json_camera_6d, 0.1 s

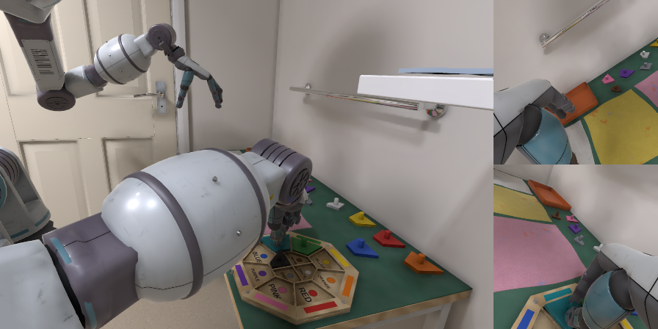R 79 159 630, -5 89 45, 52 -36 77, 0, tips 21 42 153, 24 70 155, 8 55 79. L -176 -225 1024, -3 95 31, -96 6 -28, 119, tips 21 14 152, 30 -130 154, 6 -130 154. Base. Camera 1128, 3 -95 -31
{"right": {"position": [0.079, 0.159, 0.630], "rotation": [-0.851, -0.275, 0.447, 0.523, -0.362, 0.772], "gripper": 0.000, "thumb": [0.021, 0.042, 0.153], "index": [0.024, 0.070, 0.155], "middle": [0.008, 0.055, 0.079]}, "left": {"position": [-0.176, -0.225, 1.024], "rotation": [0.286, 0.309, -0.907, -0.958, 0.063, -0.280], "gripper": 0.119, "thumb": [0.021, 0.014, 0.152], "index": [0.030, -0.130, 0.154], "middle": [0.006, -0.130, 0.154]}, "base": [0.000, 0.000, 0.000]}

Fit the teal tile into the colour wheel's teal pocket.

{"right": {"position": [0.080, 0.161, 0.627], "rotation": [-0.851, -0.274, 0.448, 0.523, -0.358, 0.774], "gripper": 0.000, "thumb": [0.022, 0.054, 0.149], "index": [0.026, 0.058, 0.151], "middle": [0.008, 0.055, 0.079]}, "left": {"position": [-0.175, -0.225, 1.024], "rotation": [0.286, 0.309, -0.907, -0.958, 0.063, -0.280], "gripper": 0.119, "thumb": [0.021, 0.013, 0.152], "index": [0.030, -0.130, 0.154], "middle": [0.006, -0.130, 0.154]}, "base": [0.000, 0.000, 0.000]}
